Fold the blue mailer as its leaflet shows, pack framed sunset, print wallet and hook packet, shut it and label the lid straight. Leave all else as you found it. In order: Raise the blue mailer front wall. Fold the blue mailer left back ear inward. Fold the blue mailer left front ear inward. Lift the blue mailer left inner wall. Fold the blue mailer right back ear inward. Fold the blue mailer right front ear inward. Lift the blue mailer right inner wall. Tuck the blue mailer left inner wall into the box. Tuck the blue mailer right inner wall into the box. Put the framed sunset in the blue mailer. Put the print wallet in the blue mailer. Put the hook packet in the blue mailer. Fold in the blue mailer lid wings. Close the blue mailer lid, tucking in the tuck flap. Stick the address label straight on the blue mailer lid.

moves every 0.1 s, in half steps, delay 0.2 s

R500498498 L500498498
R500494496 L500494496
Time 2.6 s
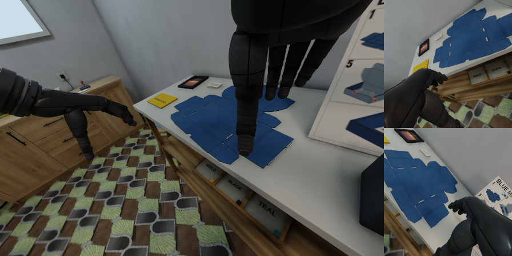C538 R515526288500600500550500587096t515488623i521606624m504606625r487607622l472604602e572494233 L442541309501600500450500413096t515512623i521394624m504394625r487393622l472396602e366521251 E532519

R500484494e496492500 L500484494e496492504
R498470492502500500500e496480498 L500472494502500500500e492480506
R498458492e494466494 L498460494e490466506
R498452492502500500500e492458492 L498452494e490454506
R500446496e490454488 L500444494502500498500e492446506
R502442498e490450488 L502440496e492442506
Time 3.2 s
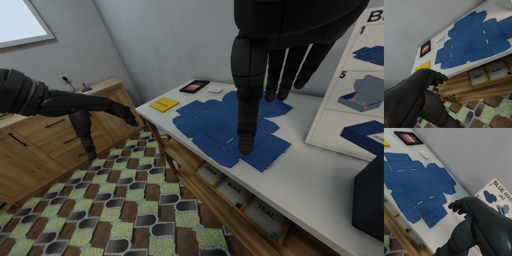C537 R516526290500600500551500586096t515488623i521606624m504606625r487607622l472604602e573496235 L443542311501600500450501414096t515512623i521394624m504394625r487393622l472396602e367523255 E532519

R502444498e490448486 L502442498e492440504
R500446496502500498500e490448486 L500446498e494440504
R502450498e490450486 L500450498e494442504
R500452498e490450486 L502450498e494442502
R502452498e490452486 L502450498e494442502
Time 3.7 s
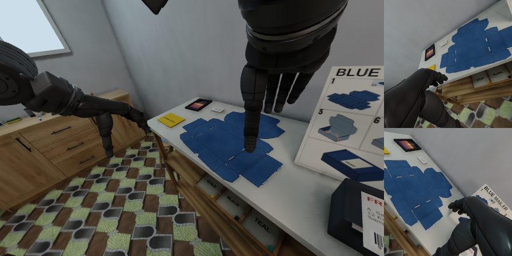C533 R522531300500600501552499585096t515488623i521606624m504606625r487607622l472604602e577502240 L450546322502600501448502414096t515512623i521394624m504394625r487393622l472396602e371527268 E532519

R502450498e490452486 L502450498e496442500
R502454498e492454488 L502452498e496446500
R502456498e492454488 L502456498e496448500
R502454498e490454488 L502452498500500500500e496446500
R502454498500500502500e490454490 L502454500e496448500
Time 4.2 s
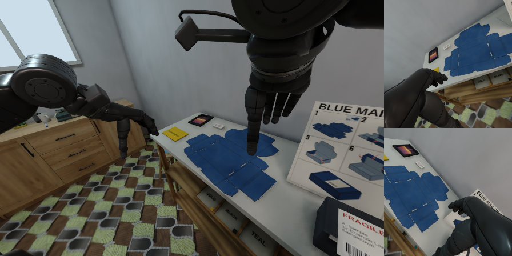C529 R528535308501600501553498585096t515488623i521606624m504606625r487607622l472604602e580506245 L456551331501600501448501415096t515512623i521394624m504394625r487393622l472396602e376528278 E532519

R502454498e490456490 L502452500e498446500
R502454500e490456492 L502454500e498446498
R502454500500500500500e490454492 L502452498e498446498
R502456500e490454492 L502454498e498446498
R502454500e490454492 L502454500500500500500e498446498
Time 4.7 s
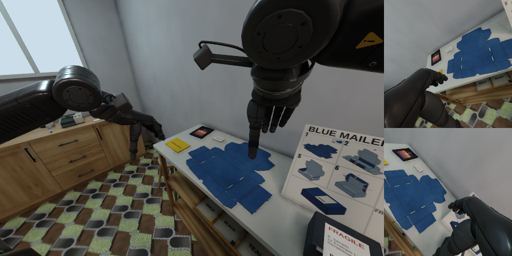C526 R533538316500600501553499585096t515488623i521606624m504606625r487607622l472604602e583509249 L461554339501600501447501415096t515512623i521394624m504394625r487393622l472396602e380529285 E532519

R502454500e490456494 L504454500e500444498
R504452500e490456494 L504452500e500444498
R504456500498500500500e492456494 L504454500e500448500
R504456500e492456494 L502454500500500500500e500450500
R502462500e494460496 L502460500e498454502
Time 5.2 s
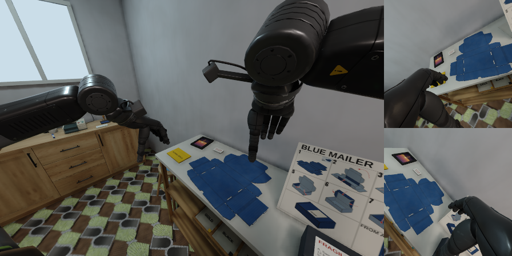C523 R537541322500600501553499585096t515488623i521606624m504606625r487607622l472604602e585512252 L465556345501600500447501415096t515512623i521394624m504394625r487393622l472396602e384528291 E532519

R502470500e498464498 L502468500e498458502
R504478500e500474500 L504478500e498472504
R504490500500500502500 L504488500498500502500e498486504
hold
L502496500500500500500
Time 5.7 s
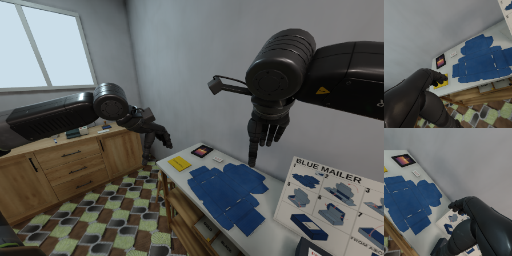C521 R540545327500600500553500585096t515488623i521606624m504606625r487607622l472604602e587514256 L468560350501600500447501415096t515512623i521394624m504394625r487393622l472396602e386529295 E532519

hold
hold
hold
B500501499
B501505497
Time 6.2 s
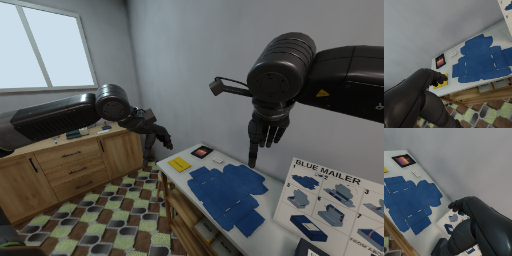C521 R541545327500600500553500585096t515488623i521606624m504606625r487607622l472604602e587515256 L469560350501600500447500415096t515512623i521394624m504394625r487393622l472396602e386529296 E532519

B502511494
B504518490
B505525486
B506531483
B507537480
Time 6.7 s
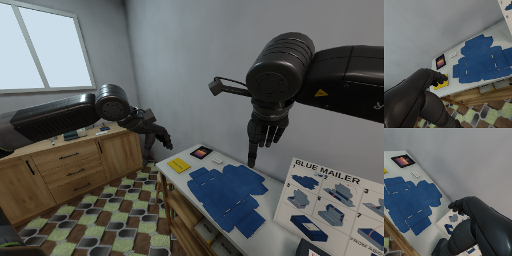C521 R540545327499600500553500585096t515488623i521606624m504606625r487607622l472604602e586515257 L468560350501600500447500415096t515512623i521394624m504394625r487393622l472396602e385530297 E532519

B509543476
B510547474
B511551471
B512554470
R504498499 B513558467
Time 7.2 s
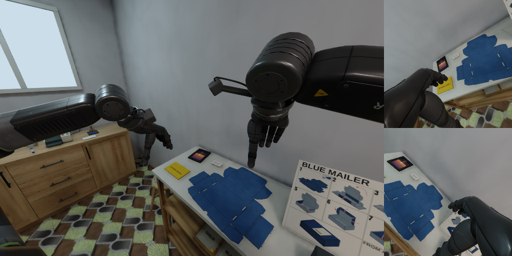C521 R540545327500600500553500585096t515488623i521606624m504606625r487607622l472604602e587515257 L468560350501600500447500415096t515512623i521394624m504394625r487393622l472396602e386530297 E532519

B514561466
B514562465
B514563465
B513562465
B513562465
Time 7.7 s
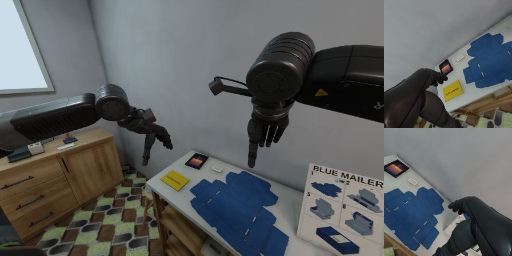C521 R540545327500600500553500585096t515488623i521606624m504606625r487607622l472604602e587515256 L468560350501600500447500415096t515512623i521394624m504394625r487393622l472396602e386529296 E532519

B513560466
B513558468
B512555470
B511551471
B510547473
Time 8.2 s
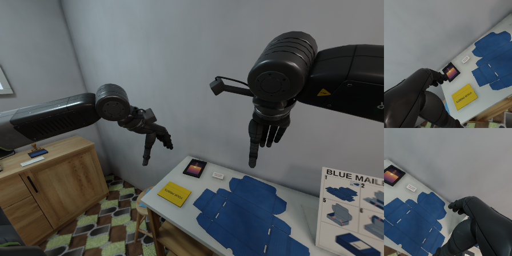C521 R541545327500600500553500585096t515488623i521606624m504606625r487607622l472604602e588515256 L469560350501600500447500415096t515512623i521394624m504394625r487393622l472396602e387529296 E532519

B509542476
B508537480
B507531483
B505525486
B504518489
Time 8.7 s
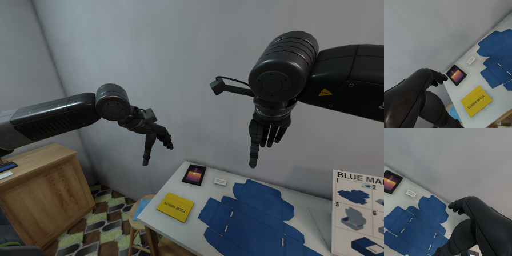C521 R541545327500600500553500585096t515488623i521606624m504606625r487607622l472604602e588515255 L469560350501600500447500415096t515512623i521394624m504394625r487393622l472396602e387529295 E532519

B502511494
hold
hold
hold
hold
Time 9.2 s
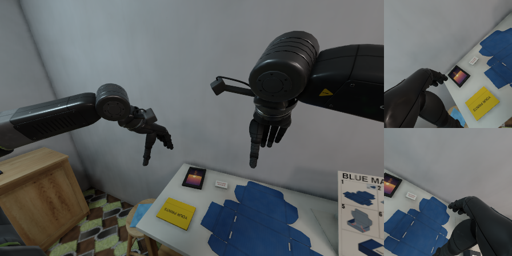C521 R541545326500600500553500585096t515488623i521606624m504606625r487607622l472604602e588515255 L469560349501600500447500415096t515512623i521394624m504394625r487393622l472396602e387529295 E532519

hold
hold
hold
hold
hold
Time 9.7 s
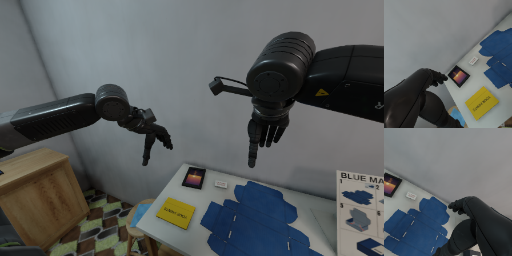C521 R540545327500600500553500585096t515488623i521606624m504606625r487607622l472604602e587515256 L468560350501600500447500415096t515512623i521394624m504394625r487393622l472396602e386529296 E532519

R502498498 E491508
E467529
E435559
E406585
E394595
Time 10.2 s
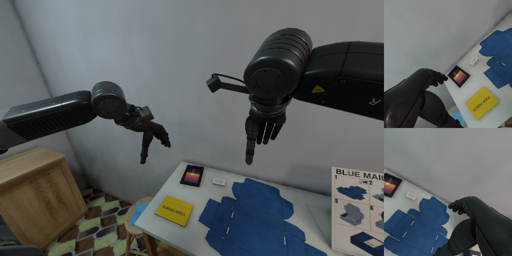C523 R537544328500600500550500586096t515488623i521606624m504606625r487607622l472604602e586514259 L464559349501600500450500413096t515512623i521394624m504394625r487393622l472396602e384529292 E530521

E403587
E433561
hold
hold
hold
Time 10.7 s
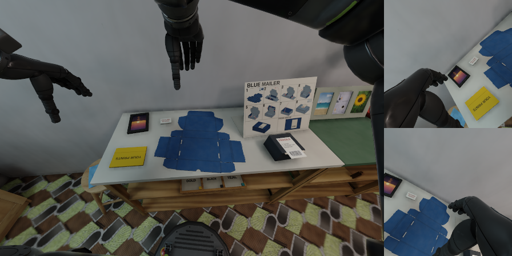C548 R488536339500600500505500600096t515488623i521606624m504606625r487607622l472604602e563506299 L414551324501600500495500400096t515512623i521394624m504394625r487393622l472396602e368520237 E503545

L502498500
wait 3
R502500498
R498504496496500504500
R489508493493498511500
R479514488488498519500e505510506
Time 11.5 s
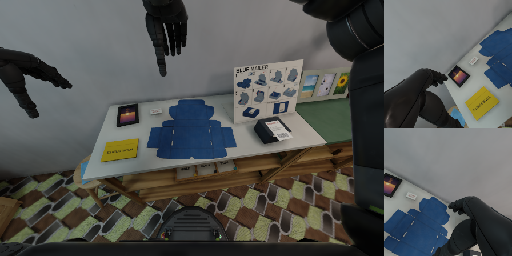C550 R482535339500600500501500600096t515488623i521606624m504606625r487607622l472604602e560505303 L409550320501600500500500400096t515512623i521394624m504394625r487393622l472396602e368520231 E500548

R471518479481498525500e506510506
R463520472473498533500e506516510
R454520466468500540500e509524514
R448516458460502546500e511528516
R444508451454504550500e513530515
